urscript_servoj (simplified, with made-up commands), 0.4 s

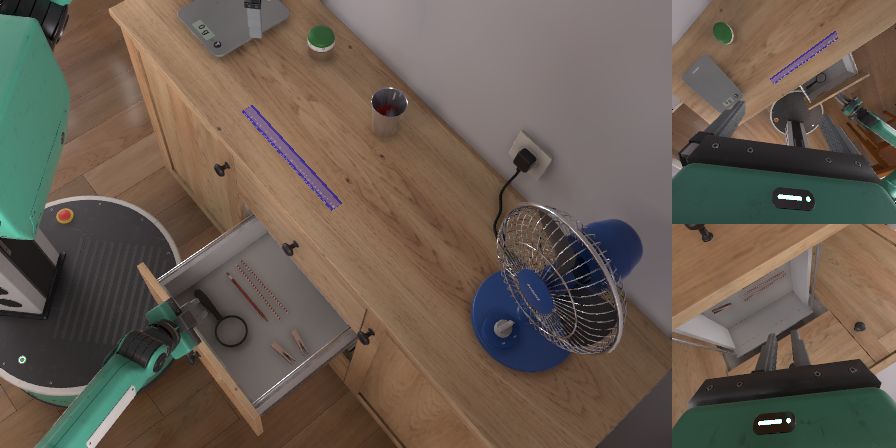R joints 37 63 -83 125 -138 24 -144, 399 -141 297, 30 67 -68, -63 67 39, 21. L joints 146 41 -118 97 131 -98 49, 506 231 838, 0 0 -100, 0 -100 0, 110. Torso joints 507. Camera 654 -589 1714, 2 44 -90, 99 9 6
right: servoj([0.6455, 1.0981, -1.4549, 2.1786, -2.4004, 0.4220, -2.5095])
right: rq_move(207)
left: servoj([2.5523, 0.7092, -2.0543, 1.6975, 2.2916, -1.7097, 0.8582])
left: rq_move(0)
set_torso([0.507])

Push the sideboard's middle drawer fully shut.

right: servoj([0.7864, 1.2145, -1.8189, 2.0614, -2.1042, 0.0494, -2.8470])
right: rq_move(208)
left: servoj([2.5510, 0.7080, -2.0546, 1.6957, 2.2910, -1.7098, 0.8572])
